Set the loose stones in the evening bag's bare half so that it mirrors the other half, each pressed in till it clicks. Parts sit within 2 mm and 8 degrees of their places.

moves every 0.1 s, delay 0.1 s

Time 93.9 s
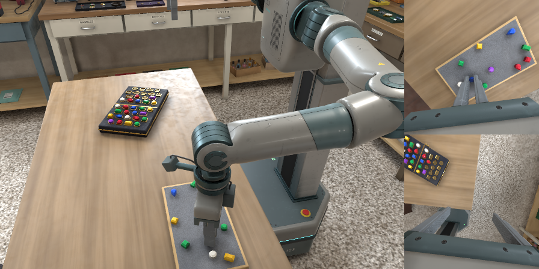C537 R469594581500600500479500598128e486540663 L504653357500600500518500598014e587574374

L501490501
L500481503e498493501
L497475510
L493473521
L485477541
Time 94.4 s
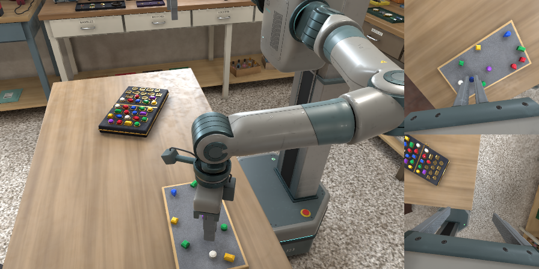C537 R469594581500600500479500598128e486540663 L503647360500600500518500598014e587572375

L478482560
L473487573
L471491579e464488504
L471494581e458487506
L470496581e454486508
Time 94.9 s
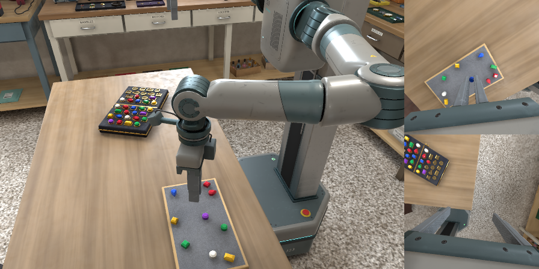C537 R469594581500600500479500598128e486540663 L492642386500600499518501598014e577569375

L471497581e451488510
L470497581e447488513
L470498581e442488517
L471499581e439488521
L471499581e437489525
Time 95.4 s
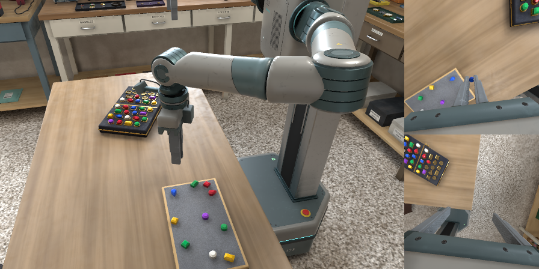C537 R469594581500600500479500598128e486540663 L480641418500600499518501598014e556563381

L471499581501500500500e436490529
L471499581e435491534
L470499581e434493539
L470499580e436493543
L470499580e437495547
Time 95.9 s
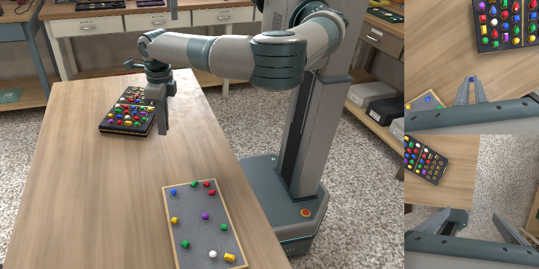C537 R469594581500600500479500598128e486540663 L467641450501600499518500598014e530559394

L471499580e439495552
L471499581e442497555
L471499580e445498559
L471500580e449500561
L471500579
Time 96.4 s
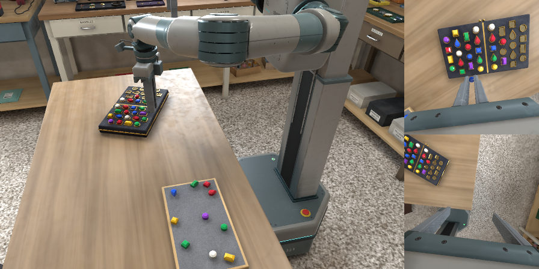C537 R469595581500600500479500598128e487540663 L455641481501600499518500598014e507557416

L472501576
L478502562
L484504544
L492506524
L497507510
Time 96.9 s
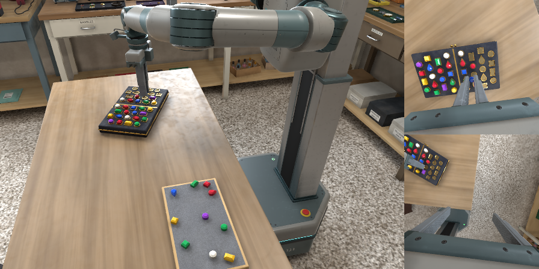C537 R469595581500600500479500598128e487540663 L446643505501600499518500598014e494559436

L500506503
hold
hold
hold
hold
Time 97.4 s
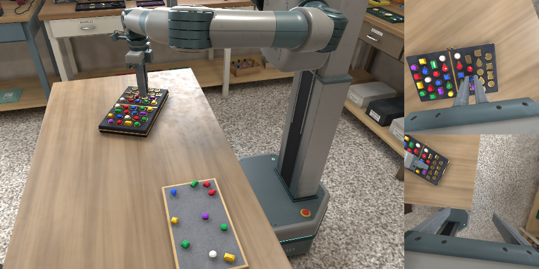C537 R469595581500600500479500598128e487540663 L446644506500600500518500598014e493560437

L501499499
hold
hold
L501499497
hold
L502499497
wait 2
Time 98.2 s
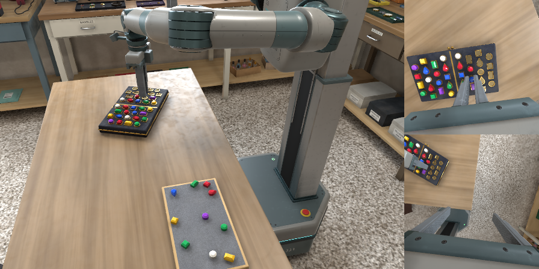C537 R469595581500600500479500598128e487540663 L446644505500600500518500598014e493560436

L501499499
hold
L501500499
L501502500
L501505500
L501507500
L501508500
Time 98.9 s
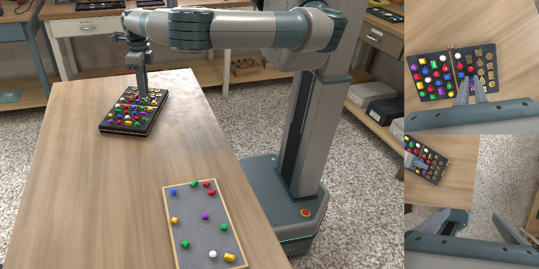C537 R469595581500600500479500598128e487540663 L446646505500600500518500598014e493561436

L501509499
L501509499
L501509499
L501512499
hold
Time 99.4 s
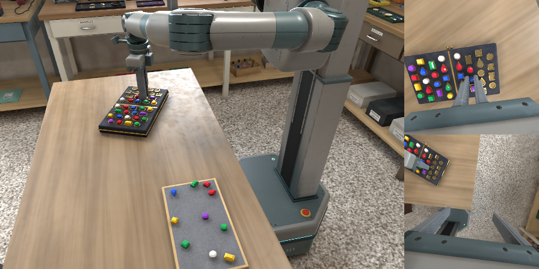C537 R469594581500600500479500598128e486540663 L446647505500600500518500598014e493562437

L501510498
L501505498
L501500498
L501499498
hold
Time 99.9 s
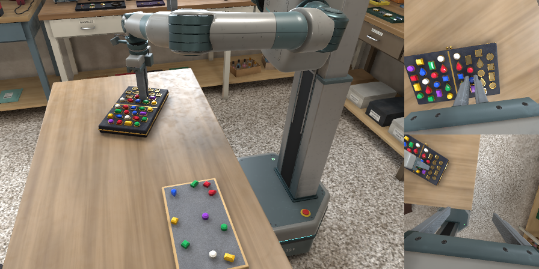C537 R469595581500600500479500598128e486540663 L446648505501600500518500598014e493563437

hold
hold
hold
L501498499500500501510
L501498499500500500507
hold
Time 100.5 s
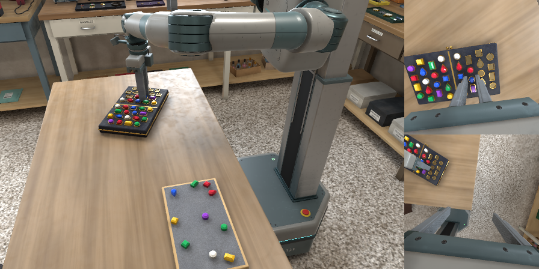C537 R469595581500600500479500598128e487540663 L446648505500600500518500598021e493562436

L502494499
L502487499
L503484494
L505486485500501501500
L510491467500502500500e515492474
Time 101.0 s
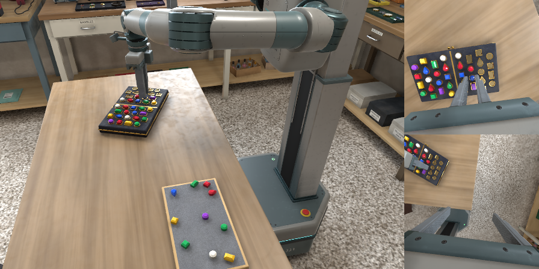C537 R469595581500600500479500598128e487540663 L446644504500600500518500598021e494560435

L516494446500504500500
L521496430500506500500
L525498421500507500500
L525498419500507500500
L525499418500507500500
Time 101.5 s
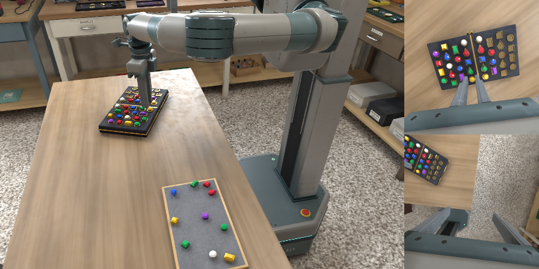C537 R469594581500600500479500598128e487540663 L454642478500600500525500597021e508559414

L525499419500507500500e551504447
L525499418500507499500
L525499418499507499500
L525499418499507499500
L525499419499507500500
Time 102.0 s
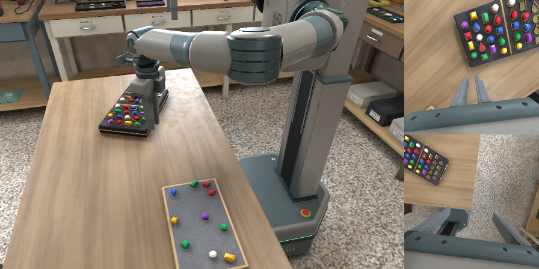C537 R469594581500600500479500598128e487540663 L463642446500600500535500594021e530561394

L525499419500506500500e553508468
L525499419500506500500e552507472
L525499419500506500500e550507476
L525499419499507500500e546508480
L525499419499507500500e544508483
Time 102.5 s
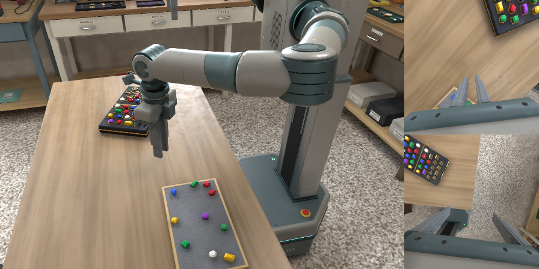C537 R469594581500600500479500598128e486540663 L472642413500600501543499590021e552564382

L525500419499507500500e540509486
L525499419499507500500e535507489
L525500419499507500500
L525500419499507500500
L525501420499507500500
